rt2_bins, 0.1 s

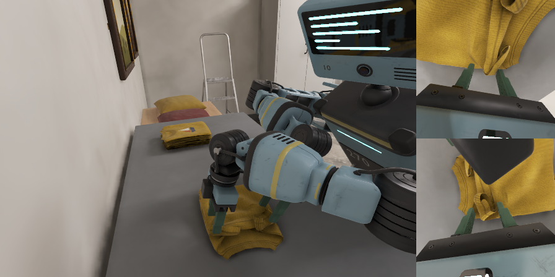R 510 95 54, 44 -2 -90, 1 -100 3, 50. L 656 92 53, 21 -3 -98, 1 100 -3, 50. Base. Camera 735 545 483, -15 -90 -41, -98 19 -6

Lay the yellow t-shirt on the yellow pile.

0 129 127 128 132 130 128 115 128 127 128 132 127 128 115 128 128 128
